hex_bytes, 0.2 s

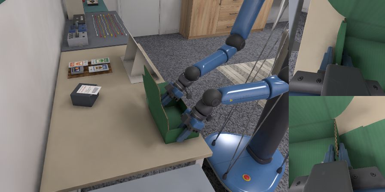R 74 655 834, -70 67 -23, -30 1 95, 14. L 140 665 615, -54 83 -15, -27 -1 96, 23. Base. Camera 1492, -1 58 81, 100 1 0

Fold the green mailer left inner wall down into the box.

800800800800800800DA87C87FE8457FF7F5808B297FC802803
